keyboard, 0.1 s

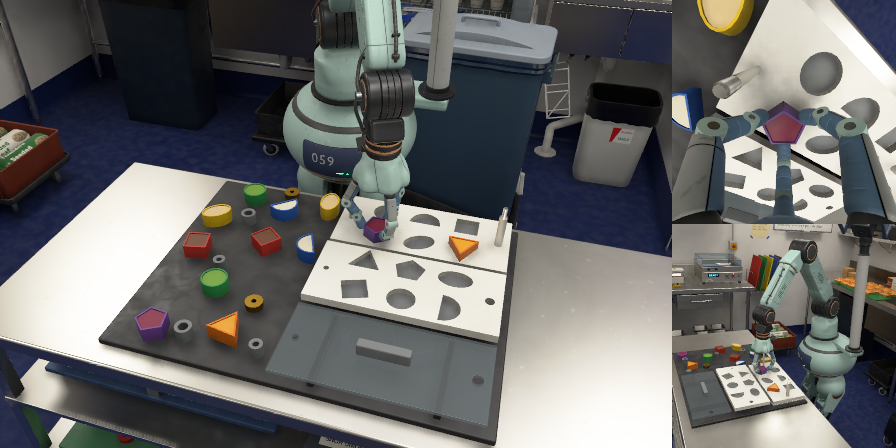R 76 653 848, 0 100 1, 98 1 -19, 40, tips 0 -28 146, 24 14 146, -24 13 146. Base. Camera 711, 0 61 79, 100 0 0

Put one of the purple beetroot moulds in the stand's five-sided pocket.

> f3 x15
